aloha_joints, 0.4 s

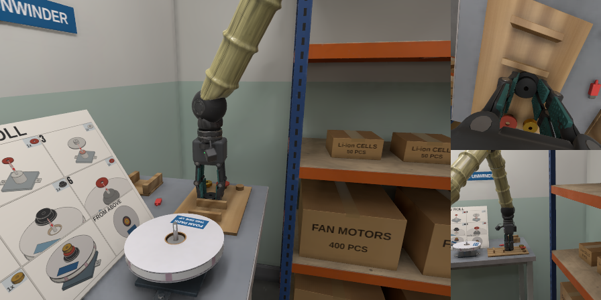R joints 130 6 4 99 -12 -32 66, 770 -229 34, 0 1 -100, 85 53 0, 37. Torso joints 600. Base. Camera 275 220 347, 67 -69 -28, -72 -70 0
[2.274, 0.097, 0.072, 1.731, -0.209, -0.557, 1.160, 0.33, 0.600, 0.000, 0.000, 0.000]

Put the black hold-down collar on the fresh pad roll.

[2.289, 0.098, 0.071, 1.736, -0.208, -0.566, 1.157, 0.26, 0.600, 0.000, 0.000, 0.000]
